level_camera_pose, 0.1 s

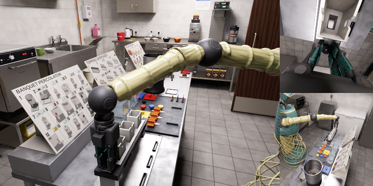R -110 466 521, 0 100 0, 93 0 -36, 25. Base. Camera 614, 0 38 93, 100 0 0
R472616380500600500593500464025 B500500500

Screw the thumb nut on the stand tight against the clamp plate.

R473616380500600500593499463037
